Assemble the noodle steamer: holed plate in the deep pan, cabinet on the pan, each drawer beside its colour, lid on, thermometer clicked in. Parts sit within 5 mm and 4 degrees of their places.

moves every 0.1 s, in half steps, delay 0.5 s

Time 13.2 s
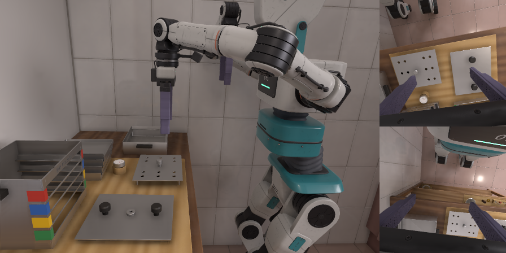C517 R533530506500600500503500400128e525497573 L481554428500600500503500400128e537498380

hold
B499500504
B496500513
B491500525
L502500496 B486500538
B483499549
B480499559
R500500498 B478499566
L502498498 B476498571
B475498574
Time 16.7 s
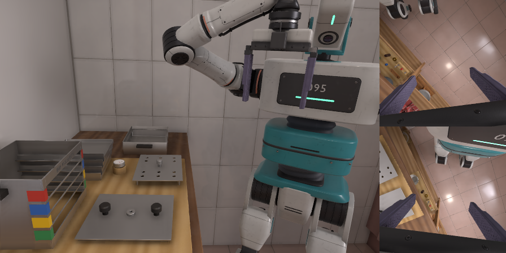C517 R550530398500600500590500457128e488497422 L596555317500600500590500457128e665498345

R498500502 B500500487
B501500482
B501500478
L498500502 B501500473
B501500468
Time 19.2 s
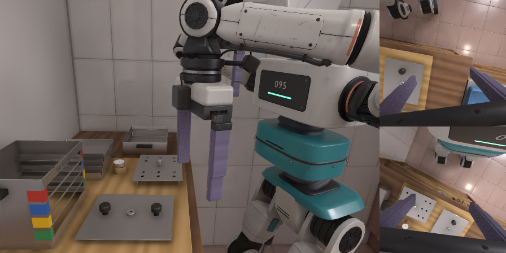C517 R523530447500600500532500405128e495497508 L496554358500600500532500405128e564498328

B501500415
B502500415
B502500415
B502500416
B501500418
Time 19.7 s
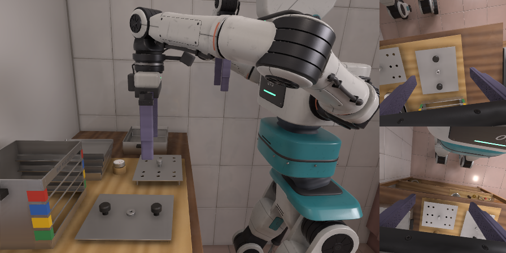C517 R525530471500600500500500400128e519497538 L471555395500600500500500400128e526498345

B501500420
B501500421
B502500423
B502500425
B502499428
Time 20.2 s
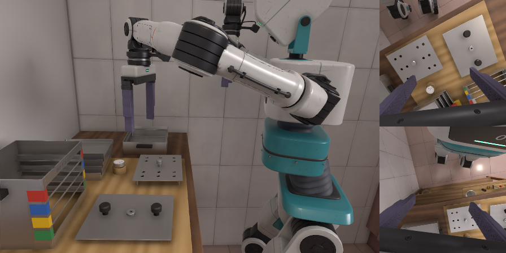C517 R536530494500600500468500405128e551497559 L460555439500600500468500405128e496498374

B501499431
B501500434
B501500437
B501500441
B501500445
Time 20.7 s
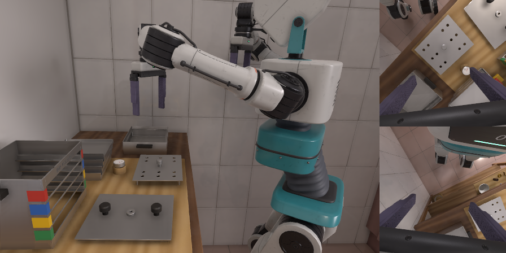C517 R551530510500600500442500419128e584497568 L462555479500600500442500419128e478498407

B501500448
B501500452
B501500457
B500500461
L498500498 B500500465
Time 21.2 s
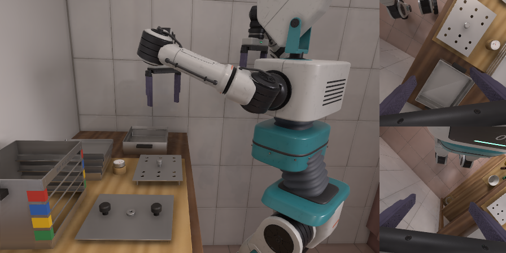C517 R566530519500600500424500434128e612497567 L473555510500600500425500434128e471498436

B501500470
R498500500 B501500475
B500500480
B500500485
L500500498 B500500490
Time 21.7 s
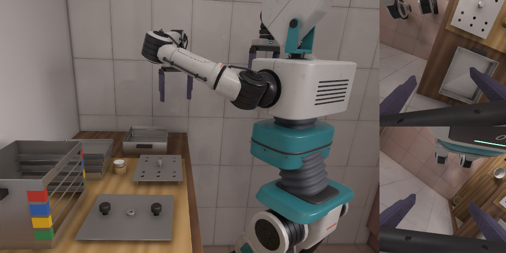C517 R578530523500600500415500448128e631497563 L484555529500600500415500448128e470498456

B500500495
L498500500
hold
hold
hold
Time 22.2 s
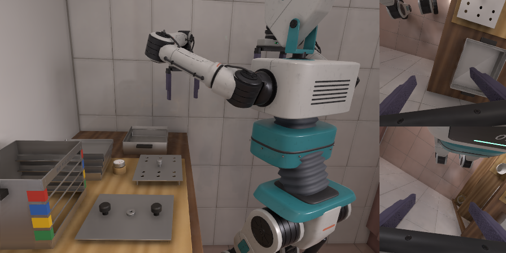C517 R583530525500600500411500454128e639497561 L490554537500600500411500454128e471498465

R500496500 L500496500
R500482500e500482500 L500482500e500482500
R500464500e500464500 L500464500e500464500
R500456500e500456500 L502456500e500456500
R500458500e500458500 L500458500e500458500
R500466500e500464502 L500466500e500462500
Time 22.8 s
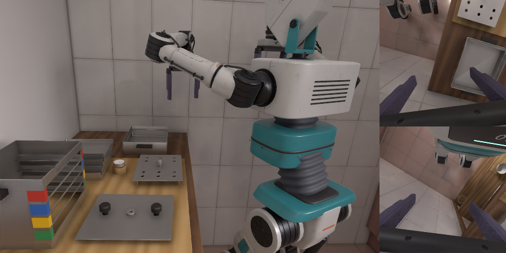C517 R583530525500600500411500454128e639497561 L490554537500600500411500454128e471498465

R500482500e500478502 L500482500e500478500
hold
hold
hold
hold
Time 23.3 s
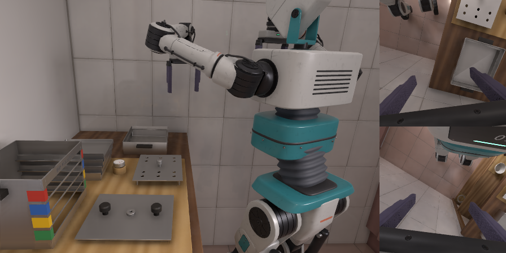C517 R583519525500600500411500454128e639486561 L490544537500600500411500454128e471487465

L494514475500490500460
L486530447500480500460
L479544420500472500460
L476554406500464500460
L474558400500462500460
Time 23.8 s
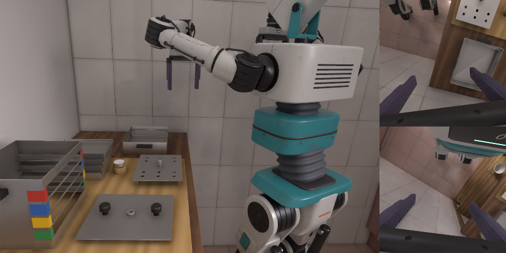C517 R583518525500600500411500454128e639485561 L490543537500600500411500454128e471487465

L474560398500462498468
L474560398498460498500
L474560398498460500500
L474560398498460500500
L476562400498458500500
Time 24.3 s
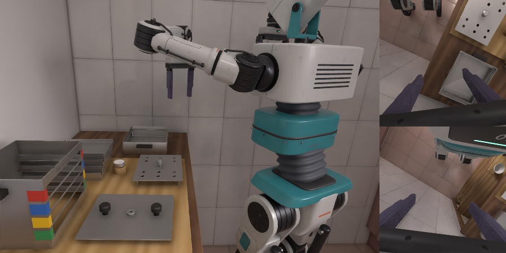C517 R583518525500600500411500454128e639485561 L485554519500600501425500434088e462494444

L476564400498458500500
L476564400498456500500
L478566404498454500500
L479566412498454500500e549542412
L486554433500462500500e544532435
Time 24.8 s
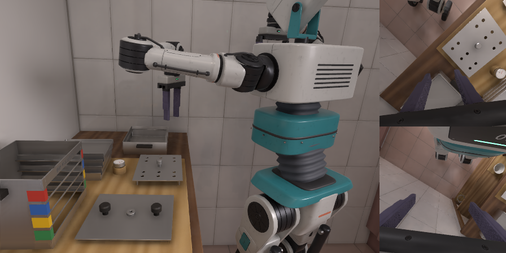C517 R583518525500600500411500454128e639485561 L478571490500600501456501410056e461508414

L492538455500472502500e532518458
L496520476498484502500e516510479
L499506494
hold
hold
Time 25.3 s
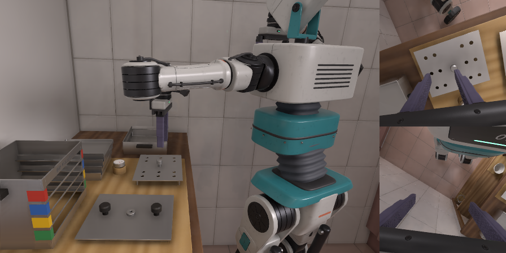C517 R583518525500600500411500454128e639486561 L472589465500600500497500400056e473519388

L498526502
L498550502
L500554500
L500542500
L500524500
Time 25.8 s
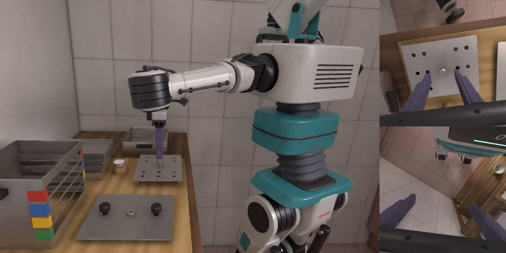C517 R583518525500600500411500454128e639485561 L472592461500600500507500400056e475521386

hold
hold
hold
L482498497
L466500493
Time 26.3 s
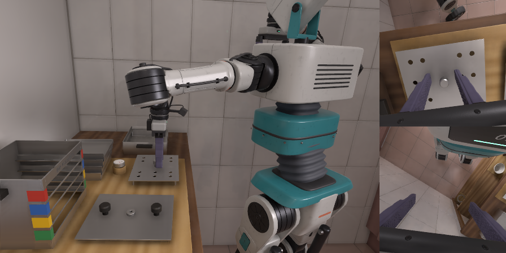C517 R583518525500600500411500454128e639485561 L471603461500600499506500400056e473519388

L464502493500502498500
L472500496
L484500497
hold
hold
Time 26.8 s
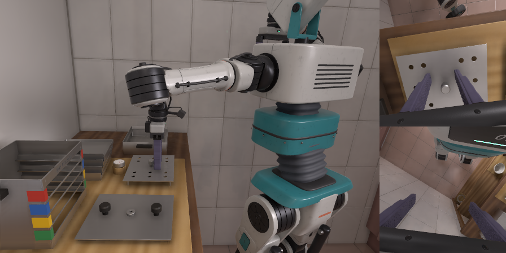C517 R583518525500600500411500454128e639485561 L468604460500600500506500400056e474519387

hold
L500500500500500502460
L500500500500500502460
L500500500500500500460
L500500500500500500460
L500500500500500500478
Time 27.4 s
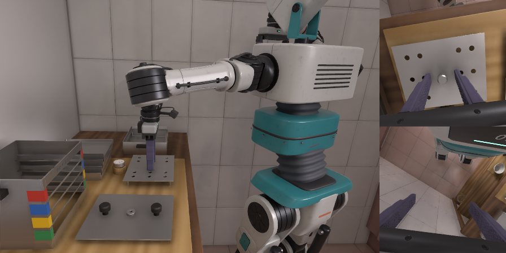C517 R583518525500600500411500454128e639485561 L464604459500600500505500400056e474519387

hold
hold
hold
hold
hold
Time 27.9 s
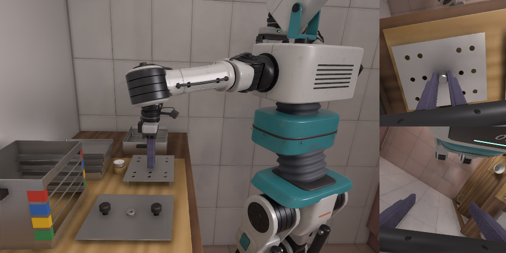C517 R583518525500600500411500454128e639485561 L464604459500600500505500400021e474519387

L500482500
L500452502e507508493
L496430524e493504509
L487422559498500502500e461482553
L478430593
L477450610498500502500
L474466618
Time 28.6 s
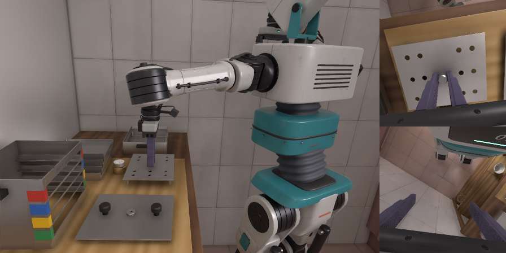C517 R583518525500600500411500454128e639485561 L464599459500600500505500400021e475520386

L474478622500500504500
L474488624500500504500e479456631
L474498624500500504500e491464632
L470504624500500504500
L472514620500500504500
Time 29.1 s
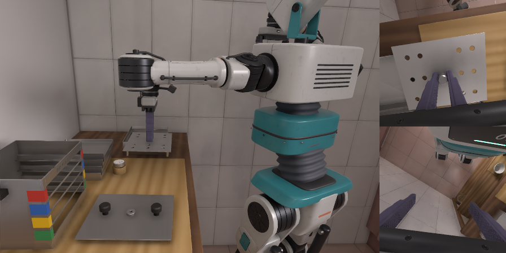C517 R583518525500600500411500454128e639485561 L459584484499600498506498400021e462510410

L475518604500500504500
L481518581
L486512551
L492506521502500502500
hold
